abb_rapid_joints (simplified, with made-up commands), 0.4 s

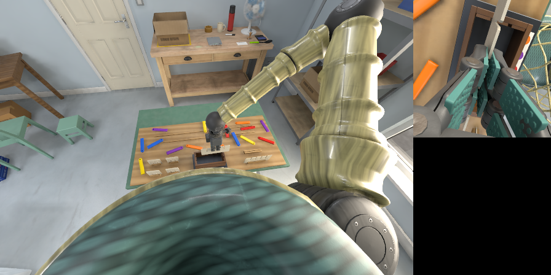R joints 114 38 37 136 -104 -53 11, 474 -166 165, -1 -5 -100, -99 13 0, 2. Torso joints 834. Base. Head -15 57. Camera 119 -18 849, 53 -14 -83, -26 -97 0
MoveAbsJ [114.0,37.6,37.0,136.1,-103.7,-53.4,11.3], v10, fine, tool0;
g_MoveTo 1.9;
Set_torso [834.0];
Set_base [0.0,0.0,0.0];
Set_head [-15.1,56.6];

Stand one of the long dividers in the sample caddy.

MoveAbsJ [112.3,33.5,39.8,134.9,-102.6,-53.3,14.5], v100, fine, tool0;
g_MoveTo 0.1;
Set_torso [832.7];
